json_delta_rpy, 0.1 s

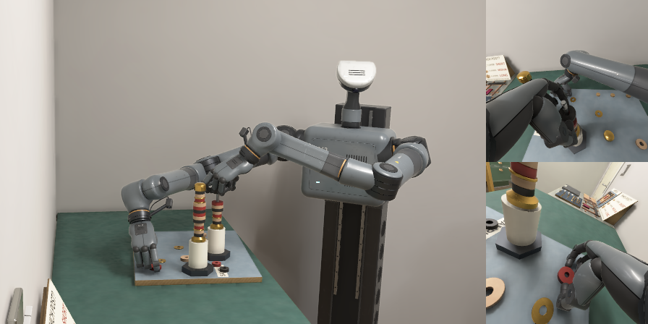R 700 -357 15, -12 16 -98, 86 51 -3, 18, tips 17 21 107, 26 68 108, 6 44 74, -13 40 66. L 519 -257 211, -25 -35 -90, -89 45 7, 17, tips 18 -23 108, 26 -68 109, 6 -45 65, -13 -42 58. Camera 2174 550 648, -90 -40 -18, -41 91 4

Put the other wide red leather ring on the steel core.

{"right": {"grip": 0.02}, "left": {"position": {"x": 0.2, "y": -0.2, "z": -4.8}, "grip": 0.02}}
